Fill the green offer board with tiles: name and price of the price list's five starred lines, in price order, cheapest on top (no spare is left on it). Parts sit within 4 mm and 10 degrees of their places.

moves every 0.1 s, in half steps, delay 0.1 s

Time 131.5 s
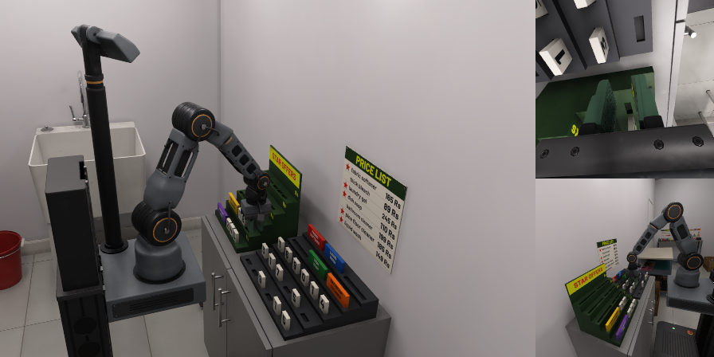C525 R494716590500600501406500466025e446603558

R526506400
R526508400
R528506398
R529506400
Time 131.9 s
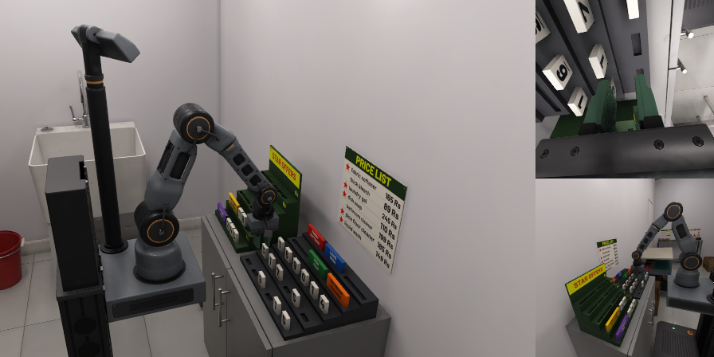C525 R500717568500600501406500466025e448603550

R528506401
R528506401
R528506398
R528508398
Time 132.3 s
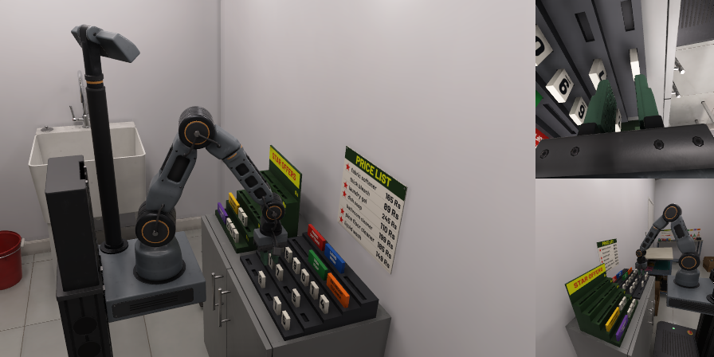C525 R506718549500600501406501466025e451604542

R528508398
R529510400
R529516400
R527524404
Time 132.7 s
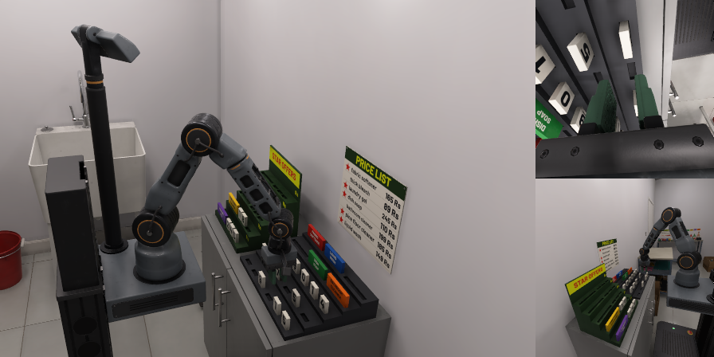C525 R512721524500600501406501466025e457607534

R525536411
R518542433
R511542464
R505530488
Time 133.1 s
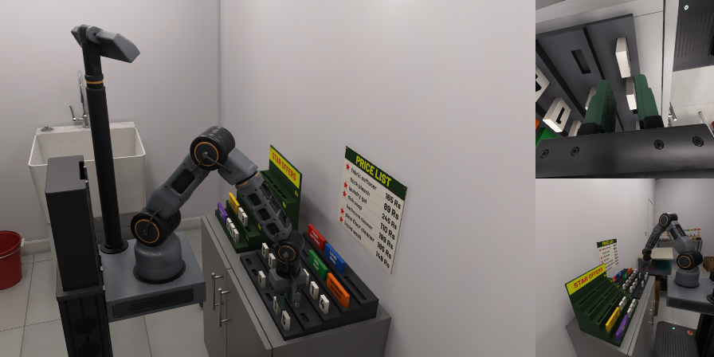C525 R516729510500600501406500466025e465613526

hold
R500504500
hold
hold
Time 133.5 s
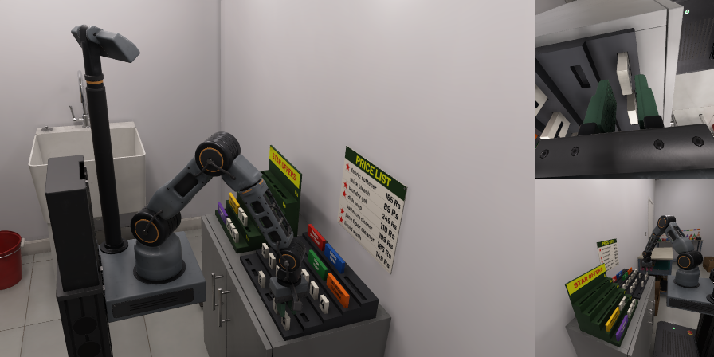C525 R516731510500600501406500466025e466614526

hold
R500512500
R500526500
R502530499
R500526497
